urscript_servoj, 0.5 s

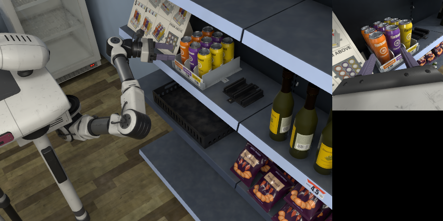R joints 67 109 -53 131 -130 107 79, 702 -76 464, 84 -48 -25, -49 -87 3, 70. Torso joints 494. Base. Camera 90 -1113 1259, 35 65 -68, 83 -55 -11
servoj([1.1672, 1.8955, -0.9304, 2.2897, -2.2621, 1.8689, 1.3845])
rq_move(92)
set_torso([0.494])
set_base([0.000, 0.000, 0.0000])

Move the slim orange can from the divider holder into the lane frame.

servoj([1.5237, 1.5506, -0.6480, 2.2290, -1.7596, 1.5225, 0.6730])
set_base([0.000, 0.000, 0.0002])
